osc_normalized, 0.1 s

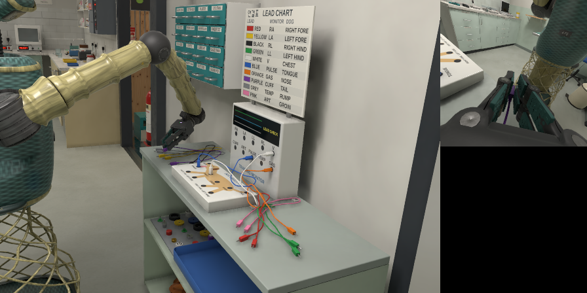R 638 1 853, -79 -49 -37, -51 86 -7, 11. Base. Camera 56 -1498 1328, 47 84 -29, 88 -47 4

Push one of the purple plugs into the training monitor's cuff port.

[0.008, -0.036, 0.042, -0.009, -0.006, 0.155, 1.00, 0.000, 0.000, 0.000]
